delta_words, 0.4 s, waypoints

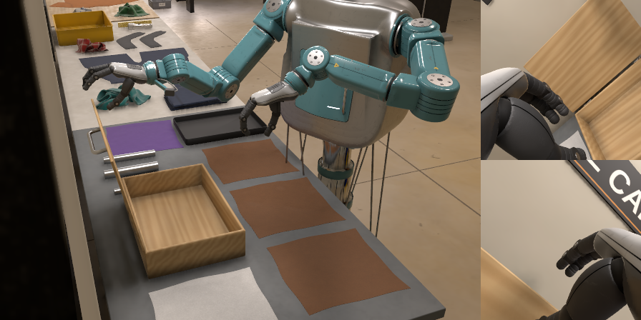R -380 520 1298, -72 64 -27, -60 -77 -22, 70, tips 15 5 125, 21 89 125, 4 90 125. L 42 565 1176, -24 97 -9, 91 26 34, 45, tips 15 -17 124, 21 -77 125, 4 -77 125. Base. Camera 1736, 0 48 87, 100 0 0

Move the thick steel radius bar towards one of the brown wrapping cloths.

R right 39 down 7 away 41 tipaway 6 ccw 9 tipright 2 open 1t500501500i500500500m500500500 L right 0t500500500i499500500m500500500
